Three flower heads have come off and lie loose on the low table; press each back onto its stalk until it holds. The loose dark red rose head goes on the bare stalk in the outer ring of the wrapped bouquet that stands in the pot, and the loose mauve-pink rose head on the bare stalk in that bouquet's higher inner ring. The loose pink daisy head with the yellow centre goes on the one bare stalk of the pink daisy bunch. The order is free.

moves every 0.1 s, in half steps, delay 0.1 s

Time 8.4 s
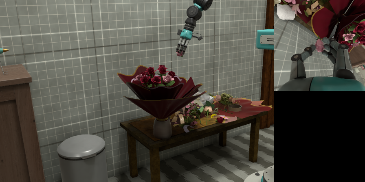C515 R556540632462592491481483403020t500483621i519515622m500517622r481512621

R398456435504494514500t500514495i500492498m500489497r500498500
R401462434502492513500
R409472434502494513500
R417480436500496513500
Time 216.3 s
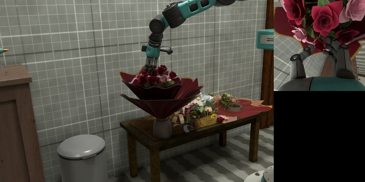C515 R509551569478590539500540408028t500480621i519518623m500522623r481515622

Rt500497500i500503500m500503500r500503500
Ri500503500r500503500
hold
Ri500502500r500504500
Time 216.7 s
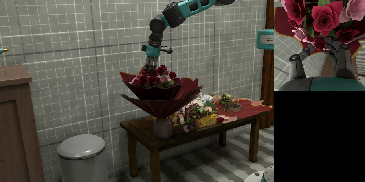C515 R509551569478590539500540408032t500477621i519521623m500525623r481518622

Rt500499500i500502500m500499500r500505500
Rt500499501r500505501
Rt500499501m500498500
hold
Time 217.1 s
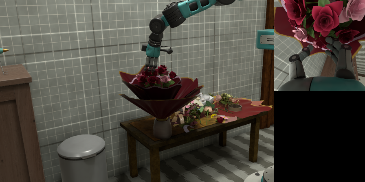C515 R509551569478590539500540408033t500476621i519523623m500525623r481522623

Rt500499500
hold
Ri500501500
Rt500496500i500505500m500504500r500504500
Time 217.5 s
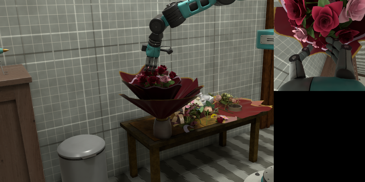C515 R509551569478590539500540408033t500475622i519523623m500524623r481523623

Rt500492500i500508500m500507500r500508500
Rt500492500i500508500m500508500r500508500
Rr500506500
hold
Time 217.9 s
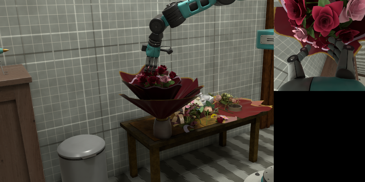C515 R509551569478590539500540408045t500470622i519530623m500530623r481529623

hold
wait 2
R500496500
R500492500
R498488499496500501500
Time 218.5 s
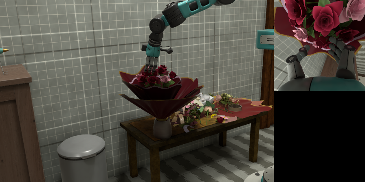C515 R509551569478590539500540408049t500467622i519531623m500532623r481531623

R498486501489498501500
R496488505480496498500
R496492505472494496500
R496498507468494497500
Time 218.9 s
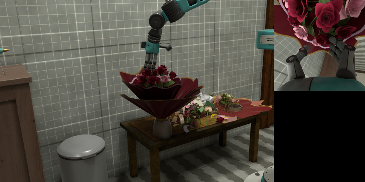C515 R508548569478593528502530404050t500467622i519531623m500532623r481531623

R494502507466494496500
R496508505471494498500
R499512504480496498500
R499508504490498499500
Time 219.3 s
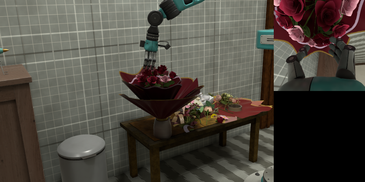C515 R507549570480598507507508401050t500467622i519531623m500532623r481531623

hold
hold
R500500500498500499500
hold
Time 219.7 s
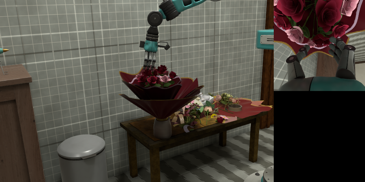C515 R507550570480598504507505400050t500467622i519531623m500532623r481531623

hold
hold
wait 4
R498510499500498500500
R496518501
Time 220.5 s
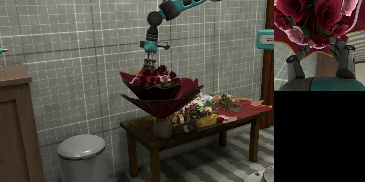C515 R507550570480598503508505400050t500467622i519531623m500532623r481531623

R496520501499498502500
R496518501
R498516501
R498512501
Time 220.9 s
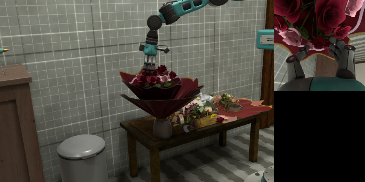C515 R506554570480598503509505401050t500467622i519531623m500532623r481531623

R498510501
R498508499
hold
hold
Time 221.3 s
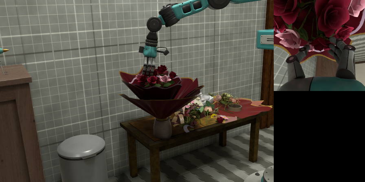C515 R506556570479598503509505401050t500467622i519531623m500532623r481531623

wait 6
Rt500503500i500497500m500497500r500497500
Rt500505500i500495500m500495500r500495500
hold
Rt500505500i500495500m500495500r500495500
Rt500505500i500495500m500495500r500495500
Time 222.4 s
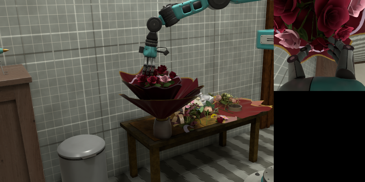C515 R506556570479598503509505401042t500471622i519528623m500528623r481528623

Rt500502500i500499500m500499500r500499500
Rt500505499i500498500m500498500r500498500
Rt500506498m500497499r500498499
Rt500503499m500498499r500499499
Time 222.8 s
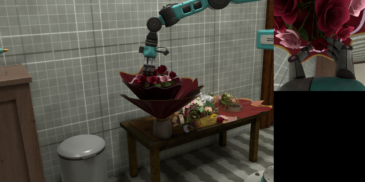C515 R506556570479598503509505401038t500473622i519525623m500526623r481525623

Rt500504500i500498500m500496500r500498500
Rt500504500m500495499
Rt500505499i500497499m500494499r500498500
Rt500506499
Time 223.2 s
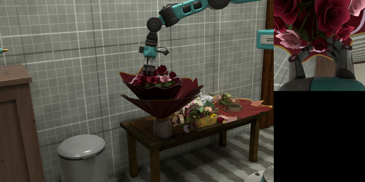C515 R506556570479598503509505401036t500475622i519524623m500526623r481523623

Ri500497499m500494499r500497499
Rt500506499i500497500
Rt500507499m500493499
R500496500
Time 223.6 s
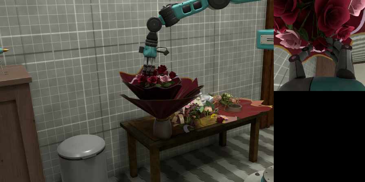C515 R506556570479598503509505401035t500476622i519523623m500525623r481520622

R500492500
R500488500t500505499m500495500
R500484500t500503500i500498500m500496500r500501501
R500480500t500502500i500499500
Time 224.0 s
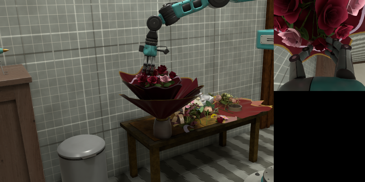C515 R506554570479598503509505401034t500476622i519523623m500525623r481520622

R502482501t500501500
R502484501m500497499r500501500
R500488500t500501499i500501500m500498499
Rr500501500
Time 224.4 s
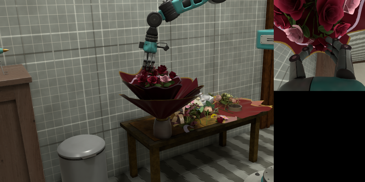C515 R506551570479598503509505401034t500476622i519522623m500524623r481521623

R500498500t500501500
hold
Rt500502500i500499500m500497500
Rt500503499
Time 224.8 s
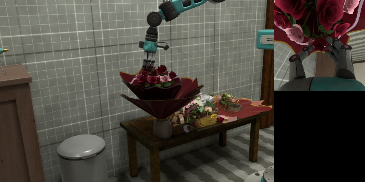C515 R506550570479598503509505401034t500475622i519523623m500525623r481522623

Rr500499500
Rt500502499
Rt500501500
hold
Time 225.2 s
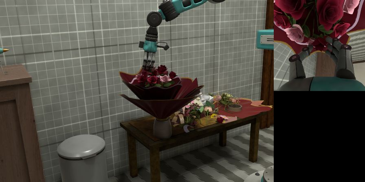C515 R506550570479598503509505401034t500476622i519523623m500525623r481521623

Rr500501500
R501496498505502506500m500498500
R502494499509502513500t500501500
R504492499513502518500
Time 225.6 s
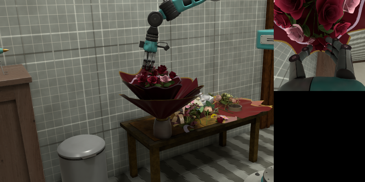C515 R506550570476597505508507401034t500475622i519522623m500524624r481522623

R504494499519502522500
R505496497522502525500
R507498498521504527500
R507502498519504526500
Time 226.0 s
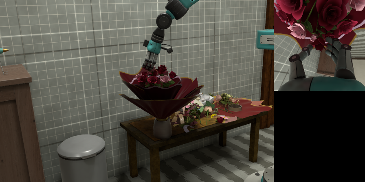C515 R507549570460590518504522402034t500475622i519522623m500524624r481522623

R507506498518504524500
R505508497515502519500
R502506499511502512500
hold
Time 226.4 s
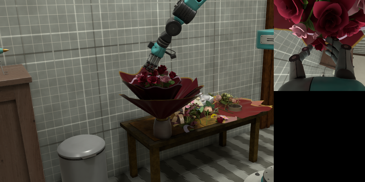C515 R508549570446579530497533406034t500475622i519522623m500524624r481522623

R501502498501500502500
hold
hold
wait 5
R500504500
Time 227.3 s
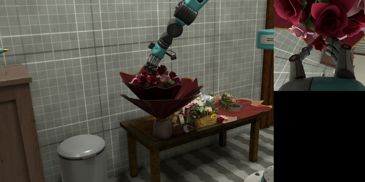C515 R508550570445578531496535406034t500475622i519522623m500524624r481522623

R501508498
R501510498
R502512501
R503510503
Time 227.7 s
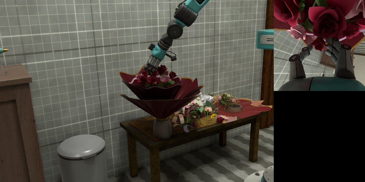C515 R508551570445578531496535406034t500475622i519522623m500524624r481522623

R502506501
R500502500
hold
hold
hold
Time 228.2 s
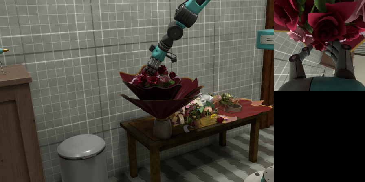C515 R508553570445578531496535406034t500475622i519522623m500524624r481522623

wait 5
R502504501
R502506501
R502506501
R502506501
R502508501
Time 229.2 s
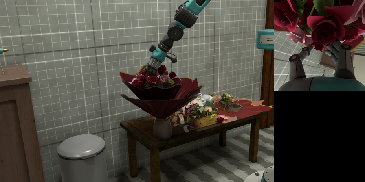C515 R509553570445578531496535406034t500475622i519522623m500524624r481522623

R502508501
R502508501
R500506500
hold
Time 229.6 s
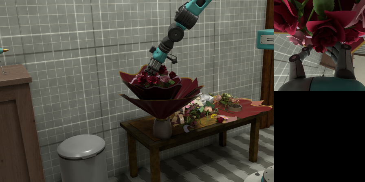C515 R509555570445578531496535406034t500475622i519522623m500524624r481522623

hold
hold
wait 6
Rt500501500m500499500
Rt500499500i500501500m500501500
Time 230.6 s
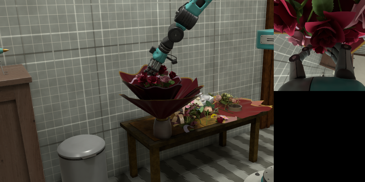C515 R509555570445578531496535406034t500475622i519523623m500524624r481522623

Rr500501500
Rt500498500i500502500m500502500r500502500
Rt500498500i500502500m500502500r500503500
Rt500496500i500504500m500504500r500504500
hold
Rm500502500r500503500
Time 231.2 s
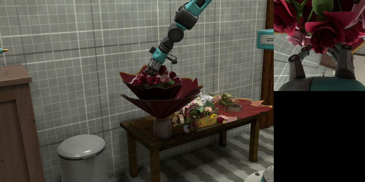C515 R509555570445578531496535406039t500473622i519525623m500527624r481525623

Rt500499500
hold
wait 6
R502496499t500498500i500503500m500502500r500502500
R503494497
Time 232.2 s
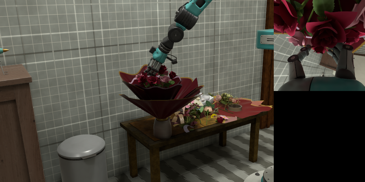C515 R509555570445578531496535406042t500471622i519527623m500528624r481527623

R502490494r500502500
R502488492
R505484489
R508480488
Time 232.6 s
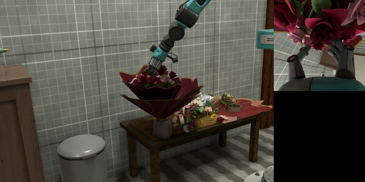C515 R510553569445578531496535406045t500470622i519529623m500529624r481529623

R506478485
R506478487
R501472498
R495466511
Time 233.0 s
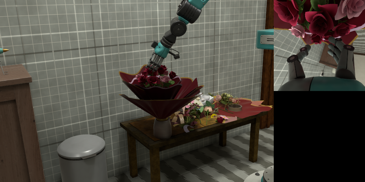C515 R511548566445578531496535406045t500470622i519529623m500529624r481529623

R482468526
R474478538
R475494534
R483508524
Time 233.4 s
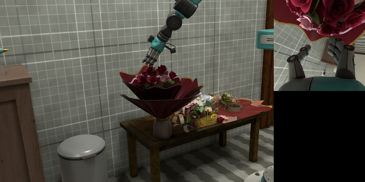C515 R507542572445578531496535406045t500470622i519529623m500529624r481529623

R490510514
R495504509
hold
R499502502
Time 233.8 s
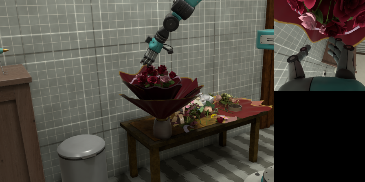C515 R505543575445578531496535406045t500470622i519529623m500529624r481529623

hold
hold
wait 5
R502504501
R502508499
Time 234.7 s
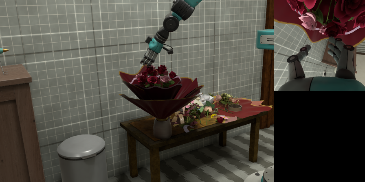C515 R505543575445578531496535406045t500470622i519529623m500529624r481529623

R502508499
R502506501
R502508501
R502510501i500502501
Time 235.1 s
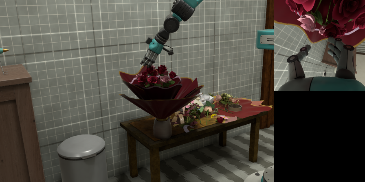C515 R505545575445578531496534406045t500470622i519528623m500529624r481529623

R504512501i500503501
R503512503i500505501
hold
Ri500508502
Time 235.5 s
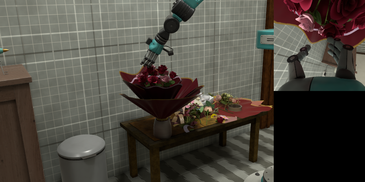C515 R505545575445577530496534406045t500470622i519525622m500529624r481529623

Ri500509502
hold
Ri500510502
Ri500510502
Ri500511502
hold
Ri500510502
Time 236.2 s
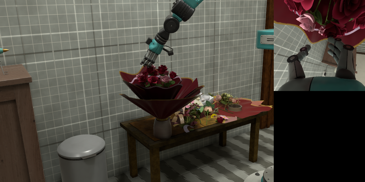C515 R505545575445578530496534406045t500470622i519528623m500529624r481529623

Ri500511502
hold
R504508501i500510501
R502500501
R500494500
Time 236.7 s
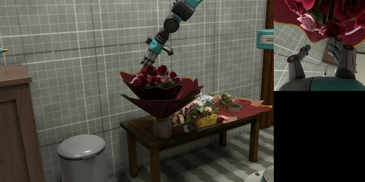C515 R505545575445578530496534406045t500470622i519530624m500529624r481529623

R498486501
R502482515i500501500
R512482545i500494499
R518488566i500492499
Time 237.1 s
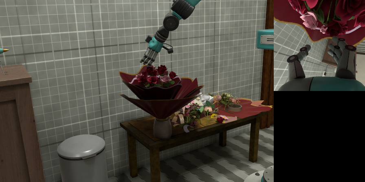C515 R505542576445578531496535406045t500470622i519538624m500529624r481529623

R517502570
R514510558
R509512532
R504510509
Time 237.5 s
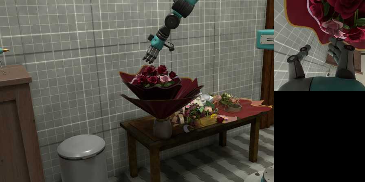C515 R509542590445578531496535406045t500470622i519531623m500529624r481529623

R502510501
R502508499
R501508498
R501510498
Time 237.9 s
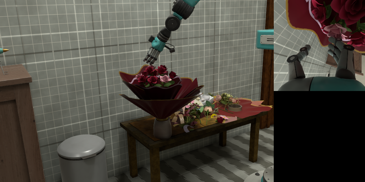C515 R510544591445578531496535406045t500470622i519529623m500529624r481529623

R502510499
R502510499i500504501
hold
Ri500507501
Ri500508501
